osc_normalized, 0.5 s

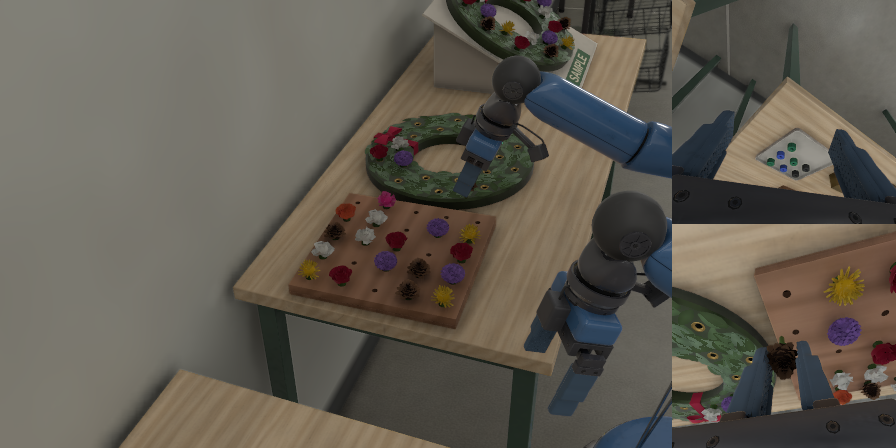R 446 -370 839, 30 -17 -94, 49 87 0, 27. L 453 137 887, 30 0 -95, 0 100 0, 94. Base. Camera 716 800 1618, -2 -81 -58, -99 8 -7

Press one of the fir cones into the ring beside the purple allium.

[0.444, -0.600, 0.029, -0.001, -0.010, 0.145, 0.47, 0.000, 0.000, 0.000, 0.000, 0.000, 0.000, -1.00, 0.000, 0.000, 0.000]
